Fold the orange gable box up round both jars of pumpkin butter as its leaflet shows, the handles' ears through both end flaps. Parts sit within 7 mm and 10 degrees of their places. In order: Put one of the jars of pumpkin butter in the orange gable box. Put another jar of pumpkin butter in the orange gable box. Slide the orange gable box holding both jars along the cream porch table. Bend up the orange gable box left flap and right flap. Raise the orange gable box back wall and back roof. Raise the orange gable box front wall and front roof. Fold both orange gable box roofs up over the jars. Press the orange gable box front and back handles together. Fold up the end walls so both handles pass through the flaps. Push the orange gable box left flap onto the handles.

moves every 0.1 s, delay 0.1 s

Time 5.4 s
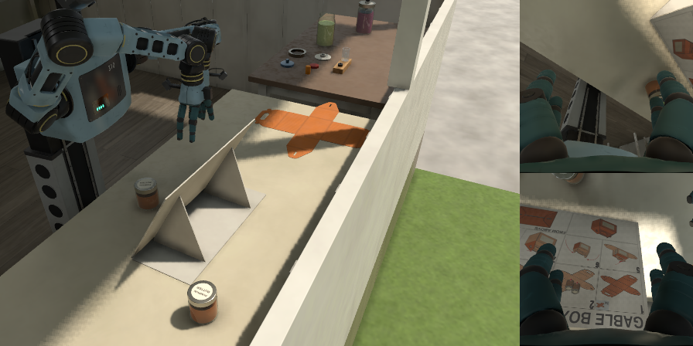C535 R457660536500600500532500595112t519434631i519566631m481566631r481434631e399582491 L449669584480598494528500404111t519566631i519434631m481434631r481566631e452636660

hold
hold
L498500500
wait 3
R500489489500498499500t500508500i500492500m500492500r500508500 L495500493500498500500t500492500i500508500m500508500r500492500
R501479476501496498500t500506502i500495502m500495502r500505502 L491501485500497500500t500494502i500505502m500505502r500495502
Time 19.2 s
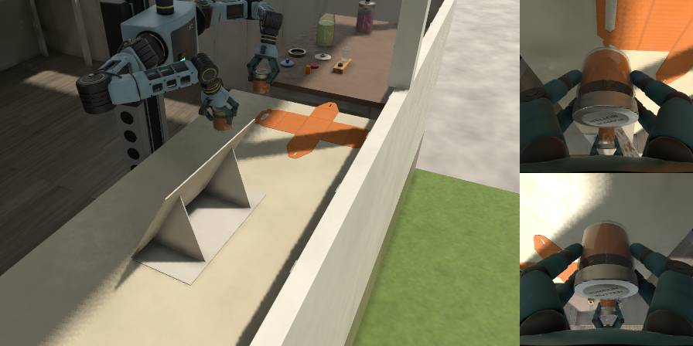C535 R471679587517591539408500539051t519467630i519534631m481535631r481465631e392635534 L503682666484591461592500461052t519534630i519465631m481465631r481533631e491641760

Ri501462486m501462486r501537487 Li501538487m501538487r501463486
Ri501462486m501462486r501537487 Li501538487m501538487r501463486
Ri501462486m501462486r501537487 Li501538487m501538487r501463486
Ri501462486m501462486r501537487 Li501538487m501538487r501463486
Ri501462486m501462486r501537487 Li501538487m501538487r501463486
Ri501462486m501462486r501537487 Li501538487m501538487r501463486
R499502500i501462486m501462486r501537487e500504500 L499502501i501538487m501538487r501463486e500504500
R499510500i501462486m501462486r501537487e500512500 L499510501i501538487m501538487r501463486e500511500
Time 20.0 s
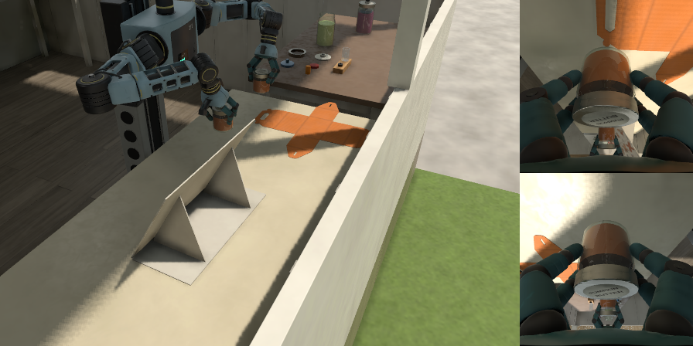C535 R471679586517591539408500539051t519467630i519534631m481535631r481465631e392635534 L503682665484591462592500461052t519534630i519465631m481465631r481534631e491641760

R499519500i501462486m501462486r501537487e500520500 L499519501i501538487m501538487r501463486e500520500
R499525501i501462486m501462486r501537487e500525500 L499525501i501538487m501538487r501463486e500525500
R499525501i501462486m501462486r501537487e500526500 L499525500i501538487m501538487r501463486e500526500
R498520501i501462486m501462486r501537487e500522500 L499520501i501538487m501538487r501463486e500522500
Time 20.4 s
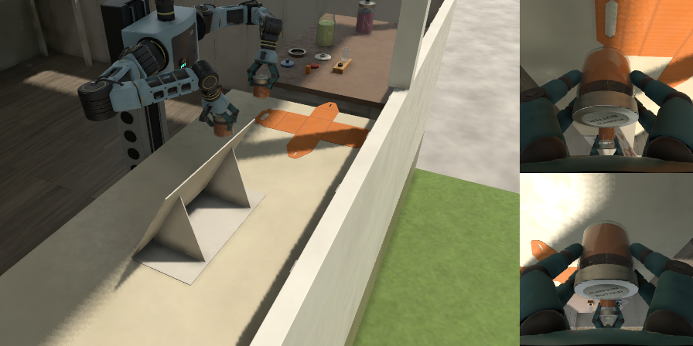C535 R471686586517591539408500539051t519467630i519534631m481535631r481465631e392640534 L503689665484591462592500461052t519534630i519465631m481465631r481533631e491646760

Ri501462486m501462486r501537487e500514500 Li501538487m501538487r501463486
Ri501462486m501462486r501537487 L499503501i501538487m501538487r501463486
Ri501462486m501462486r501537487 Li501538487m501538487r501463486
Ri501462486m501462486r501537487 Li501538487m501538487r501463486
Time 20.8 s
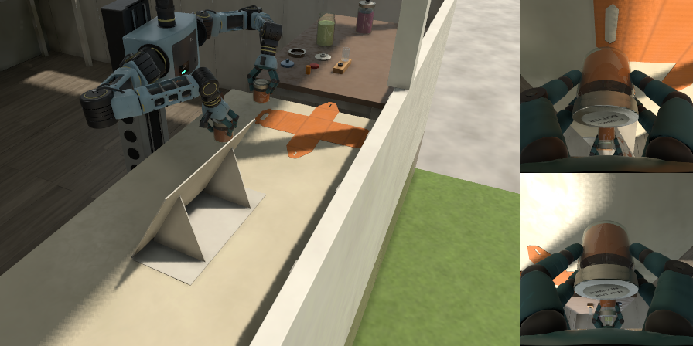C535 R470690587517591539408500539051t519467630i519534631m481535631r481465631e392646534 L503693666484591461592500461052t519534630i519465631m481465631r481533631e491652760

R499499500i501462486m501462486r501537487 Li501538487m501538487r501463486
Ri501462486m501462486r501537487 Li501538487m501538487r501463486
Ri501462486m501462486r501537487 Li501538487m501538487r501463486
R506498506i501462486m501462486r501537488 L504498502i501538487m501538487r501463486
R518497514i501462486m501462486r501537488 L513497503i501538487m501538487r501463486
R532496523i501462486m501462486r501537488 L523496504i501538487m501538487r501463486
R543495529i501462486m501462486r501537487 L532495504i501538487m501538487r501463486
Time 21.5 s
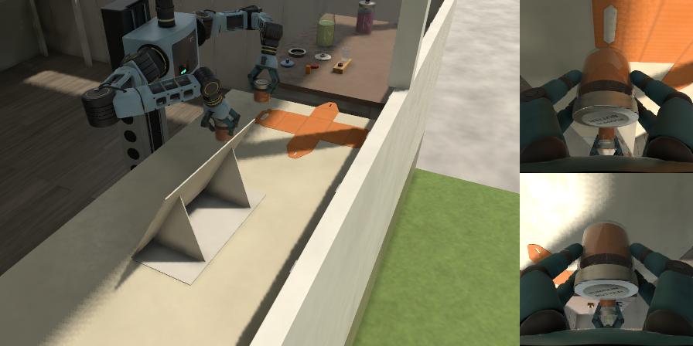C535 R472690588517591539408500539051t519467630i519534631m481535631r481465631e395644533 L505692666484591462592500461052t519534630i519465631m481465631r481533631e492652759

R549494533i501462486m501462486r501537487 L537494504i501538487m501538487r501463486
R552494535i501462486m501462486r501537488 L538493502i501538487m501538487r501463486
R553494536500501499500t500523495i501462486m501462486r501537488e566473519 L539493501i501538487m501538487r501463486
R554494536i501462486m501462486r501537488e563477524 L539493499500501499500i501538487m501538487r501463486
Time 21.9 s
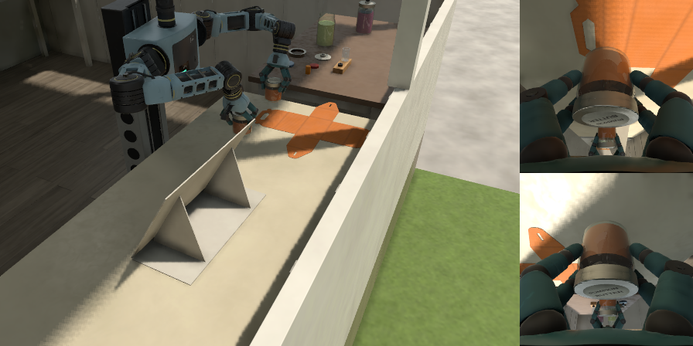C535 R488689598516591539408499539051t519467630i519534631m481535631r481465631e416634535 L517691667483591462592501461052t519534630i519465631m481465631r481533631e494652757

R554495535i501462486m501462486r501537487e560483528 L539494498i501538487m501538487r501463486
R554496534i501462486m501462486r501537487e556489531 L539495497i501538487m501538487r501463486
R555498534501501499500i501462486m501462486r501537487e553494534 L539497495i501538487m501538487r501463486
R555500533i501462486m501462486r501537487 L539498494i501538487m501538487r501463486
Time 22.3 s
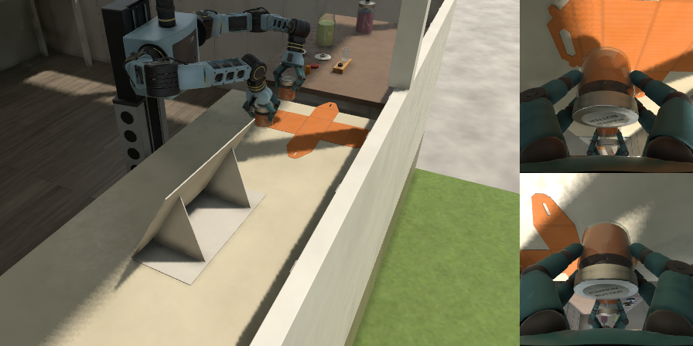C535 R507688610516591538408499539051t519467631i519534631m481534631r481465631e437627544 L530689666483591462592501460052t519534630i519465631m481465631r481533631e498652750

R554502533i501462486m501462486r501537487 L539501493499500499500i501538487m501538487r501463486
R554505533500502498500i501462486m501462486r501537487 L538503491i501538487m501538487r501463486
R553510533i501462486m501462486r502537487 L537508490i501538487m501538487r501463486
R552515533i502462486m502462486r502537487 L535513488500500499500i501538487m501538487r501463486
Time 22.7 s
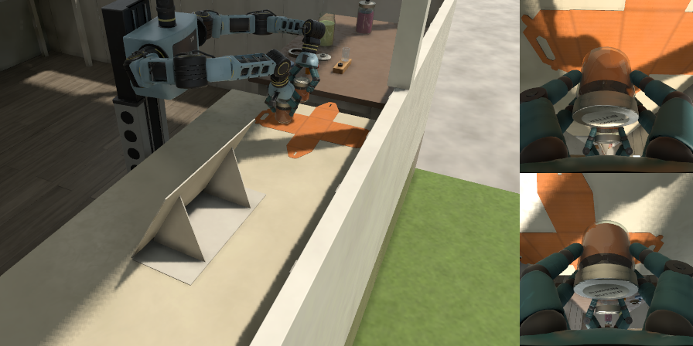C535 R526689621515591539408499540051t519467631i519534631m481534631r481465631e455628557 L544690664482590461591501459052t519534630i519465631m481465631r481533631e503652741

R548523531i502462486m502462486r502537487 L532521488i501538487m501538487r501463486
R544531529i502462486m502462486r502537487 L528529487i501538487m501538487r501463486
R535537524i502462486m502462486r502537487 L521536488i501538487m501538487r501463486
R526539519i502462486m502462486r502537487 L513539489i501538487m501538487r501463486
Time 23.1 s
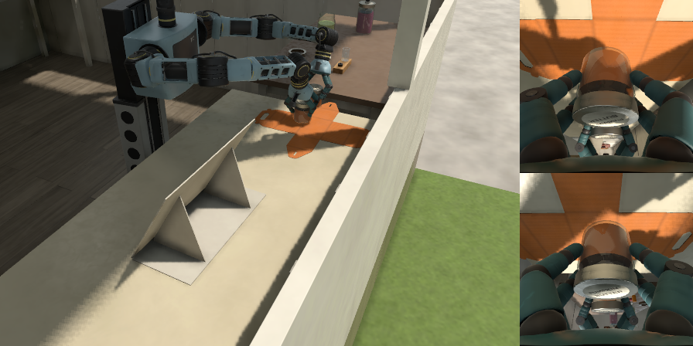C535 R543696631516591538409499540051t519467631i519534631m481534631r481465631e468635574 L556696660482590461591501459052t519534630i519465631m481465631r481533631e507654730

R516536513i502462486m502462486r502537487 L507536491i501538487m501538487r501463486
R508530508i502462486m502462486r502537487 L501530493i501538487m502538487r501463486
R503520504i502462486m502462486r502537487 L499520496500500499500i501538487m502538487r501463486
R500511501i502462486m502462486r502537487 Li502538487m502538487r501463486
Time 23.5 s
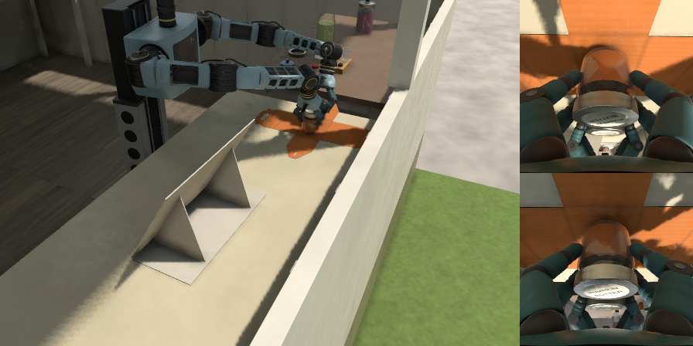C535 R551709637516591538409499541051t519467631i519534631m481534631r481465631e472645585 L560709657482590461591501459052t519534630i519465631m481465631r481533631e507658723

Ri502462486m502462486r502537487 Li502538487m502538487r502463486
R499501499i502462486m502462486r502537487 L499500500i502538487m502538487r502463486
Ri502462486m502462486r502537487 Li502538487m502538487r502463486
Ri502462486m502462486r502537487 Li502538487m502538487r502463486
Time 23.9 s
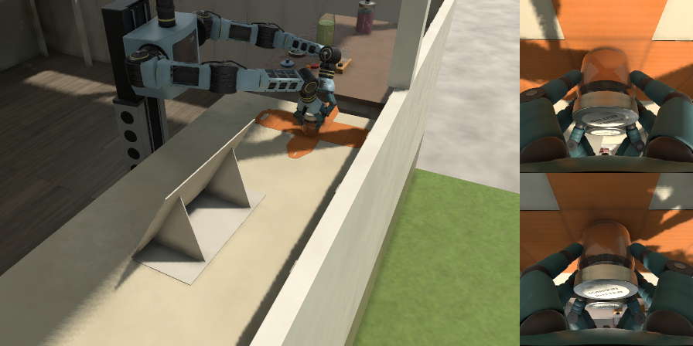C535 R551711637517591538409500541051t519467631i519534631m481534631r481465631e473646586 L559712656483591461591500459052t519534630i519465631m481465631r481534631e507659723

Ri502462486m502462486r502537487 L499501500t500478495i502534491m502534491r502463487
Ri502462486m502462486r502537487 Lt500488499i501525495m501524495r501475494
Ri502462486m502462486r502537487 Lt500502503i501506503m501505503r501496503
Ri502462486m502462486r502537487 Lt500522503i500484503m500484503r500517503
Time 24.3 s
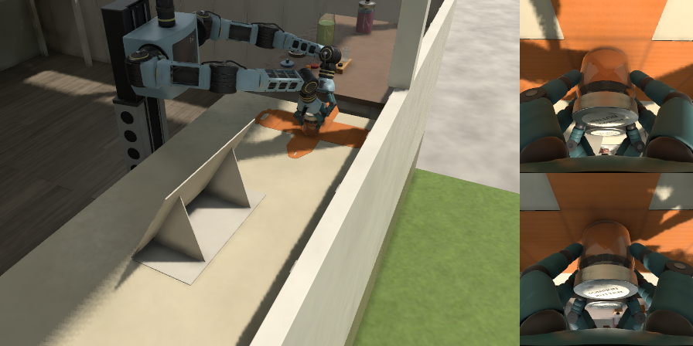C535 R551711637517591538409500541051t519467631i519534631m481534631r481465631e473646586 L559712656483591462591500459053t519534631i519465631m481465631r481534631e507659722

Ri502462486m502462486r502537487 Lt500527501i500474501m500474501r500526501
Ri502462486m502462486r502537487 Lt500523499i500476499m500476499r500524499
Ri502462487m502462486r502537488 Lt500514497i500482497m500481497r500519497
Ri502462487m502462486r502537488 Li500490497r500511497
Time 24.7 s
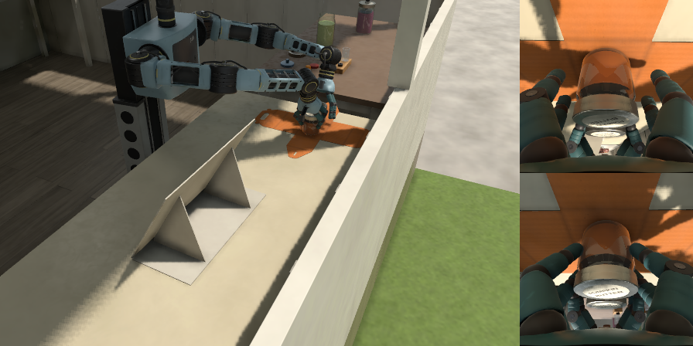C535 R551711637517591538409500541051t519467631i519534631m481535631r481465631e473646586 L560712656483591461591500459103t519561633i519442633m481442633r481558633e507659722

Ri502462487m502462486r502537488 Lm500494498
R499502499t499522495i502466491m502463487r502536488 Li500497499
Rt499512499i502475494m502476494r502523495
Rt499498504i501495503m501495503r501505503
Rt500478503i500517503m500514503r500484503
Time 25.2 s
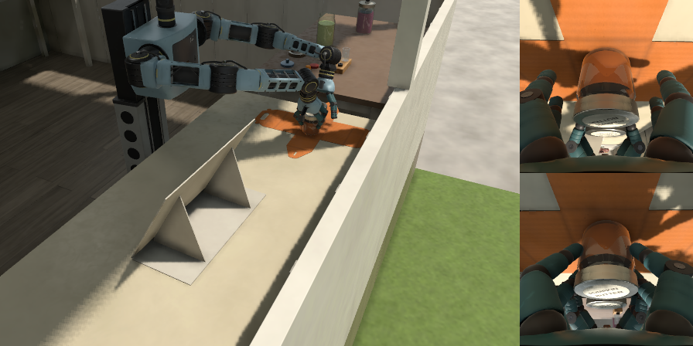C535 R551712637517591538409500541052t519466631i519534631m481535631r481464631e473646586 L559712656483591461591500459111t519566631i519434631m481434631r481566631e507659723

Rt500472500i500527501m500530500r500475501
R500502500r500477499
Rt500486497i500519497m500520497r500482497
Ri500511497
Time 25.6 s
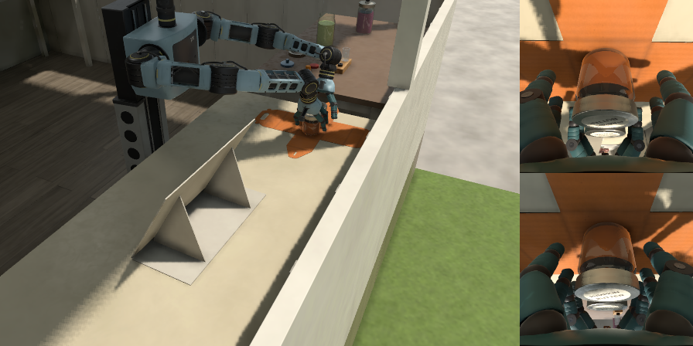C535 R551712637517591538409500541099t519440633i519555634m481558633r481444634e473647586 L560712656483591461591500459111t519566631i519434631m481434631r481566631e507659723

Rr500494498
R498500498t500504499i500497499m500496499r500503499 L500500501t500495500i500506500m500505500r500495500
R495502492t500505500 L502502507
R492505486t500505500i500495500 L505505513t500495500i500505500m500505500r500495500
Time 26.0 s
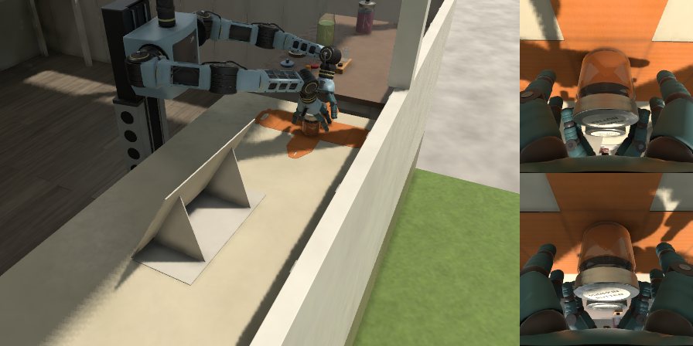C535 R551712637517591538409500541112t519435631i519564631m481565632r481436631e473647586 L560712656483591461591500459111t519565631i519435631m481435631r481565631e507659723

R490510482t500505500i500496500m500496500r500504500 L506510516t500496500i500504500m500505500r500495500
R490514483t500503501i500496501m500496501r500504501 L506514515t500496501i500506502m500505502r500494502
R492517487t500509502i500485503m500485503r500515503 L504517511t500490502i500516503m500515503r500485503
R493516492t500503500i500495501m500495501r500505501 L501517507t500497501i500505501m500504501r500496501
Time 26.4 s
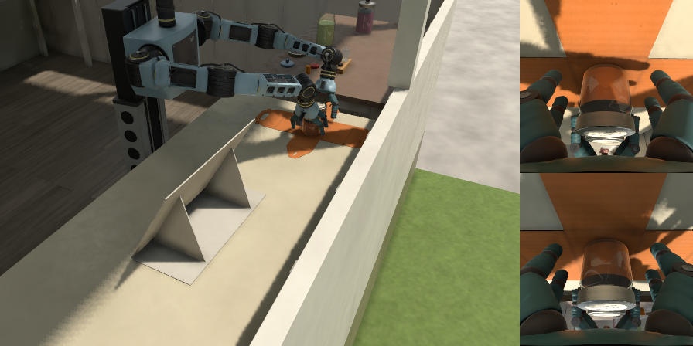C535 R549715632518591538409501541100t519442631i519558631m481559631r481441631e471647580 L562715661482590461591500459100t519558631i519442631m481442632r481558632e507660723

R488511496t500508501i500489502m500489502r500511502 L492512504t500494501i500510501m500510501r500490501
R481506499t500499499i500501499m500501499r500499499 L482506502t500504499i500493498m500494498r500507498
R473504500t500495499i500508498m500506498r500493498 L473504502t500505498i500490498m500493498r500507498
R469504501i500513497 L469504501i500486497
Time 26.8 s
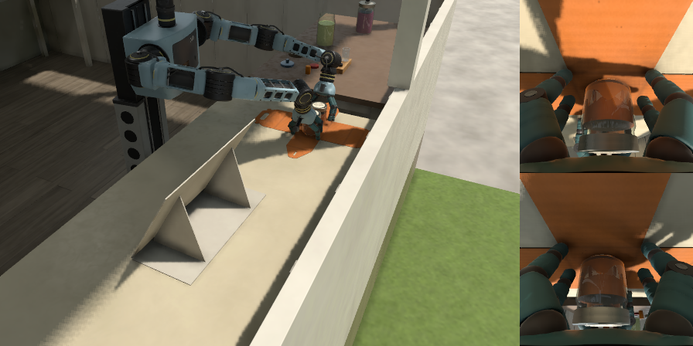C535 R545718630518591538409500541084t518447632i519547633m481549633r481451633e470648577 L561719663483591461591500459083t519553633i519454633m481450633r481550633e506662726

R466504501t500496499i500514497 L467503501t500503499i500488498
R466503501i500511497e489485480 L465502501i500491497
R465502502i500507498 L465501501t499498500i500494498
R466501502t501502500 L465501501i500498500
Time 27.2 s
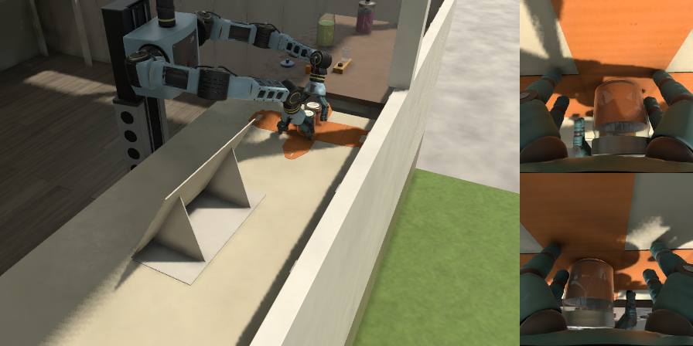C535 R535719631518591538409501541104t518440630i519560630m481557631r481442631e466643569 L551719663483591462591500459105t519561630i519439630m481443632r481558631e503663736

R466501502t501503501i500499500r500501500 L466500501t499496501i500503501r500499500e492498520
R466501501t501504501i500496501 L466500500t500495502i500505502e492496519
R466501502t501504501i500495501r500502500 L466500500t500494502i500506502
R466501502t500505502i500496502 L466501500t500494501i500505501
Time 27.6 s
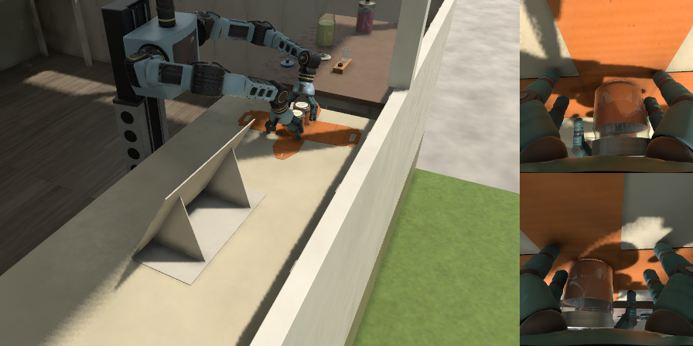C535 R525719631519591538409502541106t519439630i519561630m481557631r481441631e462638564 L540719664484591461592499460105t518560630i519439630m481443631r481558631e500663744

R469502502i500497502r500502501 L468501501i500504501
R474499501t500505501i500498501r500502501 L473499501t499495501
R483489501 L482489500
R491480500r500500499 L491480499
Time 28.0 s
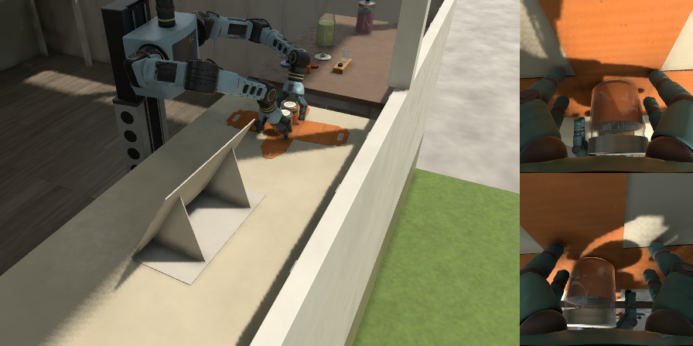C535 R514719632518591538409501541097t519443631i519556632m481557631r481443631e459634560 L530719664483591462591500459095t519556631i519445631m481443631r481557631e497662749

R496480500t500499500i500501500r500500499 L496480499t500499501i500499500
Rt500498500r500501500 L498487500t501502500i500498500
Lt501503500
Rt500499500 Lt500502499
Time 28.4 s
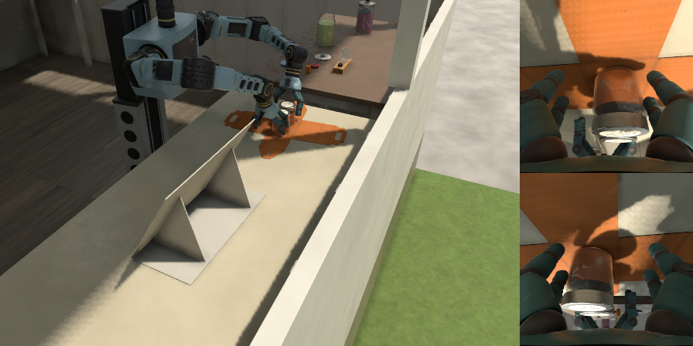C535 R512714632518591538409500541097t519444631i519557632m481557631r481442630e457631559 L527714664483591461591500459095t518555632i519444632m481443631r481557631e497660750

Rr500502501
hold
R503500501 L500500500
R510500502500498500500m500499500 L502500500
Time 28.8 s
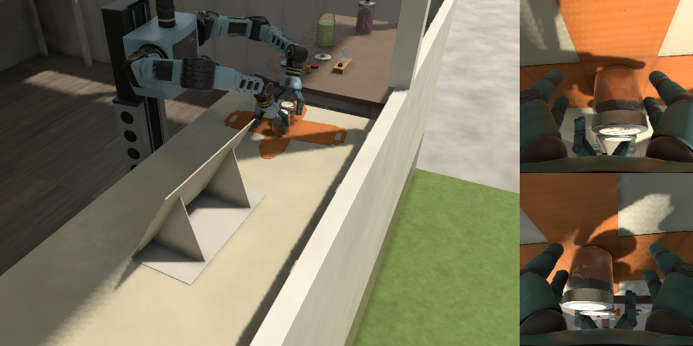C535 R512713632517591538409500541098t519443631i519557631m481557631r481442631e457631559 L528713664483591461591500459098t518557631i519443632m481443631r481557631e497660750

R516500504500497500500t500502500i500497500m500496500r500505501 L503500500
R518500507500495500500t500508501i500488502m500488502r500513502 L504500500
R516500511500495500500t500515502i500477502m500477502r500524502 L504500500
R514501514500495500500t500503499i500497499m500497499r500502499 L504499500
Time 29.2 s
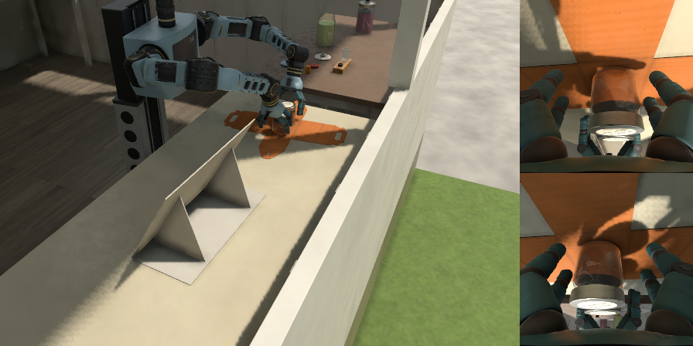C535 R518713633515591539407500538087t519448632i519551633m481550632r481450633e460633561 L529713664483591461591500459098t518557631i519443632m481443631r481557631e497660750

R512502516501496499500t500500499i500502498m500501498r500493498 L504499501
R510503517501496499500t500500498i500503498m500504498 L504499501
R506502514t500501500m500498500r500501500 L503500500
Rt500509500i500485500m500485500r500518500
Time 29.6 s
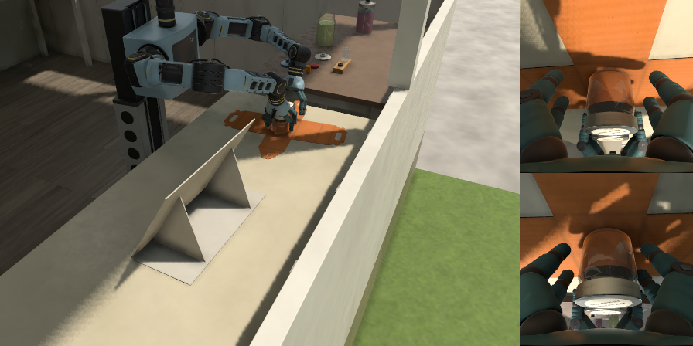C535 R522714639513591540405500533078t519452631i519547631m481546631r481448631e463637566 L531713664483591461591500459098t518557631i519443632m481443631r481557631e498660749

Rt500502500i500499500m500501500r500504500
R499500500t500501500i500499500m500499500
Rt500507500i500490498m500491496r500507500 L499499500
Rt500518498i500474492m500474490r500525497
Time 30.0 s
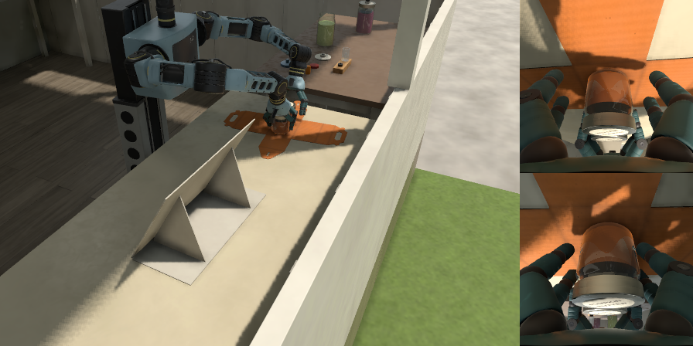C535 R522715640513590540405500532070t519456631i519542632m481541632r481455632e465637567 L531713664483591461591500459098t518557631i519443632m481443631r481557631e498660749

Rt500526495i500463486m500464484r500539491
Rt500523495m500472487
R500498499i500470489m500474490r500529492
R500496499m500475491
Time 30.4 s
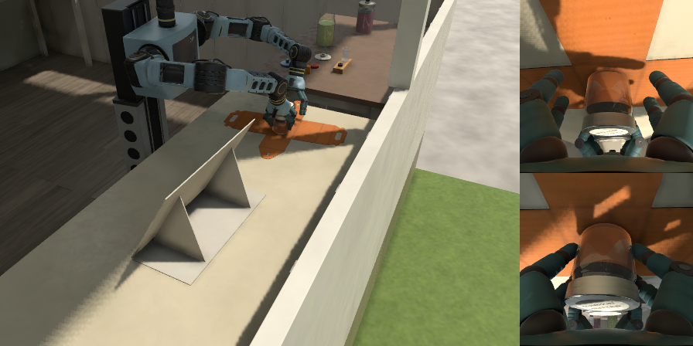C535 R522715640514591540405500532056t519462631i519534628m481531627r481465631e465637567 L531713664483591461591500459098t518557631i519443632m481443631r481557631e498660749

R500495497
R501497496
R501500496
R501503497
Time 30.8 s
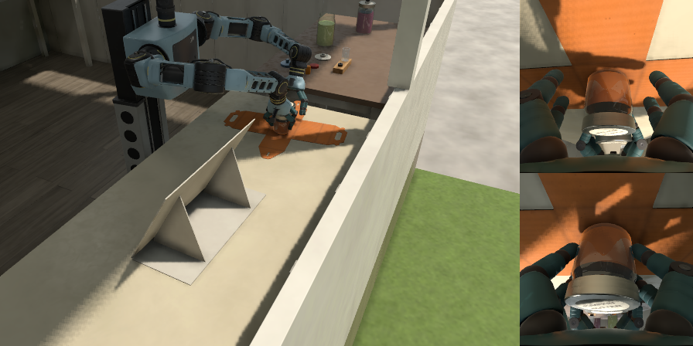C535 R523714639513591540405500532056t519462631i519534628m481531627r481466631e464637567 L531713664483591461591500459098t518557631i519443632m481443631r481557631e498660749

R500503498 L499500500
hold
hold
hold
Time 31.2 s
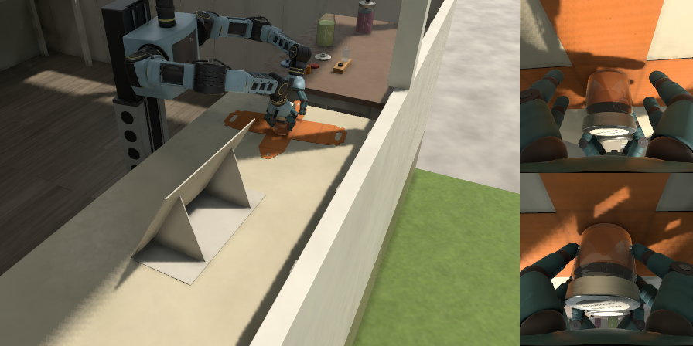C535 R523715639514590540405500532056t519463631i519534628m481531627r481466631e464638567 L531713664483591461591500459098t518557631i519443632m481443631r481557631e498660749

hold
hold
L499499499
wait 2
Rt499518496i500474492m500479493r500524494
Rt500510499i500485497m500488497r500513498 L499500499
Rt500500501i500500501m500500501r500500501
Rt500498501i500502503m500499504r500498501
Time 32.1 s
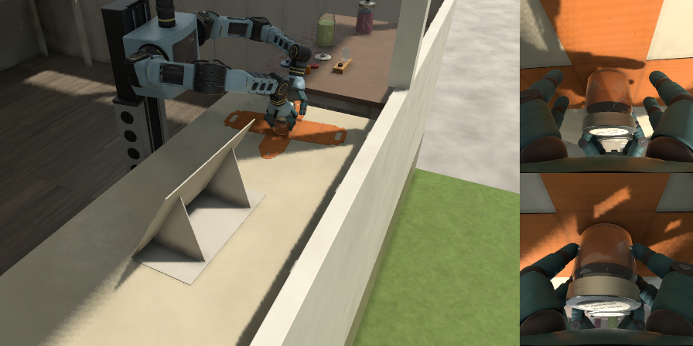C535 R523715639514591540405500532056t519463630i519535628m481532627r481466631e464638567 L531713664483591461591500459098t518557631i519443632m481443631r481557631e498660749

Rt500496501i500503503m500500504r500496501
Rt500489501i500512503m500510504r500486501
Rt500476501i500525502m500529503r500473500
Rt499480500i500521501m500529501r500478500
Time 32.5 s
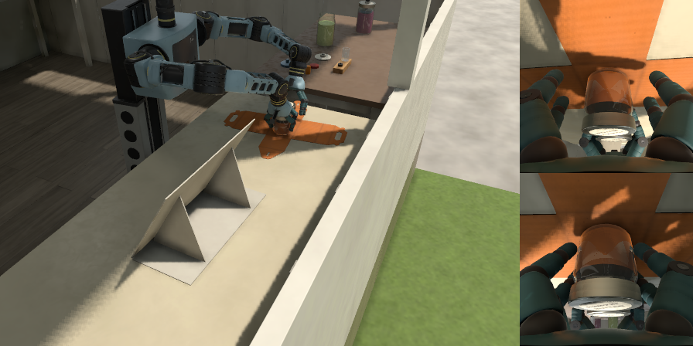C535 R523715638514591540405500532067t519457632i519540632m481536631r481460632e464638567 L531713664483591461591500459098t518557631i519443632m481443631r481557631e498660749

Rm500518499r500486499
Rt499494499i500508498m500510498r500492498
R498500496i500506498r500494498 L499499496 B500501502
R497500490500501500500 L499499490500501500500 B500503506
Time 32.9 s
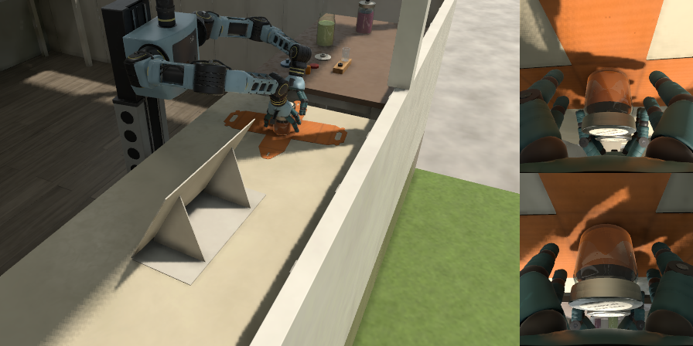C535 R523715639514590540405500532109t519436632i519561632m481562632r481438632e464638567 L531713664483591461591500459098t518557631i519443632m481443631r481557631e498660749

R495500484500502500500m500501499 L498500483500503500500 B500506511
R494499480500503500500r500499500 L497500478500504500500 B500508515
R494499478499503500500 L497500477500504500500 B500508515
R494500481499503500500 L497499480 B499506513
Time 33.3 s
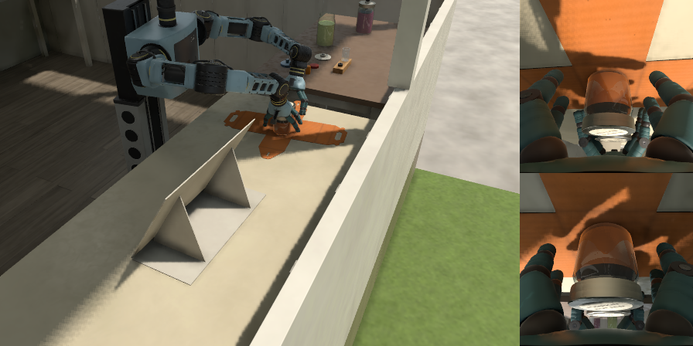C535 R524715639513590541405500531112t518434632i519566631m481566631r481434631e465638567 L531713665482591462591500459098t518557631i519443632m481443631r481557631e498661749

R495500486 L498499486500502499500 B499504508
L498499492
hold
R500500499
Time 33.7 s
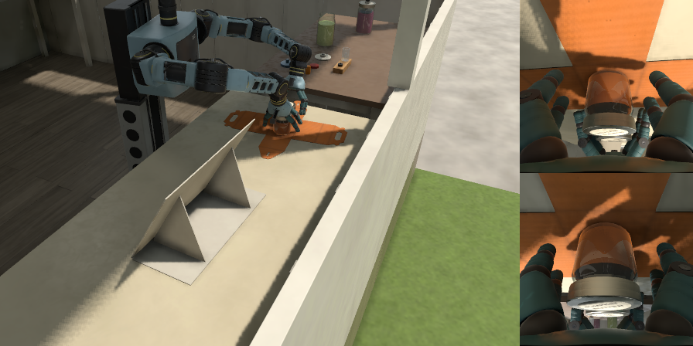C535 R523715639514591540405500531112t518434632i519566631m481566631r481434631e466637566 L531713664483591462591500459098t518557631i519443632m481443631r481557631e499661749

hold
hold
hold
R496479492500499499500t500512500i500488500m500488500r500512500 L501479507500501499500t500487500i500511499m500511499r500488500
